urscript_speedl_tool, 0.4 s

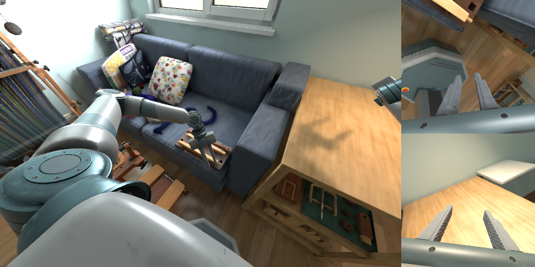R 781 316 472, 78 39 48, 38 31 -87, 70. L 59 636 343, 36 80 -47, 93 -32 17, 29. Base. Head 32 49. Camera 1300, 0 75 66, 100 0 0

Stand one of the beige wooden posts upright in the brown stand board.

speedl(in_tool([0.000, -0.001, -0.001, 0.00, 0.00, 0.00]), a=5) # right
rq_move(115) # right
speedl(in_tool([0.168, 0.003, -0.124, -0.39, -0.09, -1.34]), a=5) # left
rq_move(197) # left
set_base([0.000, 0.000, 0.000])
set_head([0.00, 0.00])
